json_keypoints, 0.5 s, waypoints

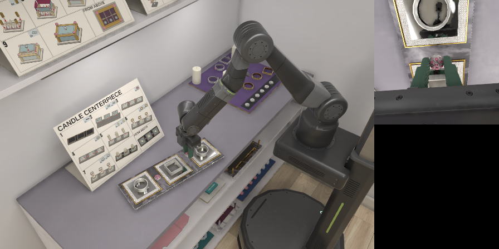R 440 356 69, 0 0 -100, -97 24 0, 23. Base. Camera -157 1075 1107, 47 -56 -68, -77 -64 -1
{"arm": {"points": [439.9, 355.8, 189.1, 460.8, 350.5, 69.1, 418.9, 360.7, 69.1]}, "base": [0.0, 0.0, 0.000]}

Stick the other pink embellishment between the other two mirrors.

{"arm": {"points": [440.0, 356.9, 187.4, 455.9, 352.6, 67.4, 423.8, 360.4, 67.4]}, "base": [0.0, 0.1, 0.000]}
